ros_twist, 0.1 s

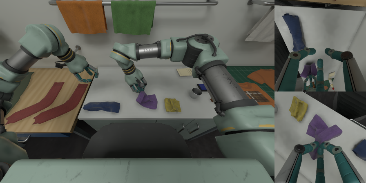R 446 -16 554, 0 -34 -94, -1 94 -34, 1, tips 0 -12 147, 4 4 147, -6 4 147. L 491 260 617, 25 -18 -95, 84 52 13, 30, tips 0 23 147, 20 -12 147, -20 -12 147. Base. Head 0 52. Camera 102 2 974, 62 0 -79, 0 -100 0

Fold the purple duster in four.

right_twist: {linear: {x: -0.004, y: -0.033, z: 0.091}, angular: {x: 0.27, y: 0.01, z: 0.01}}
right_gripper: {position: 0.013}
right_thumb: {thumb_x: 0.000, thumb_y: 0.000, thumb_z: 0.000}
right_index: {index_x: 0.000, index_y: 0.000, index_z: 0.000}
right_middle: {middle_x: 0.000, middle_y: 0.000, middle_z: 0.000}
left_twist: {linear: {x: -0.006, y: 0.033, z: -0.001}, angular: {x: 0.00, y: 0.00, z: 0.00}}
left_gripper: {position: 0.030}
left_thumb: {thumb_x: 0.000, thumb_y: 0.000, thumb_z: 0.000}
left_index: {index_x: 0.000, index_y: 0.000, index_z: 0.000}
left_middle: {middle_x: 0.000, middle_y: 0.000, middle_z: 0.000}
cmd_vel: {linear: {x: 0.000, y: 0.000}, angular: {z: 0.00}}
head: {pan: 0.00, tilt: 0.00}
